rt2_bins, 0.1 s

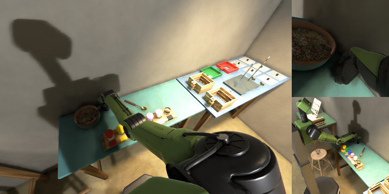R 695 -27 16, 0 0 -100, 96 28 0, 38, tips 15 18 124, 24 72 126, 7 71 125, -10 40 60. Base. Head -30 49. Camera 118 -39 701, 57 -33 -75, -50 -87 0

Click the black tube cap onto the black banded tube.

0 128 128 132 128 128 128 192 128 128 128 128 128 128 128 128 128 128 129 127 128 128 128 128 128
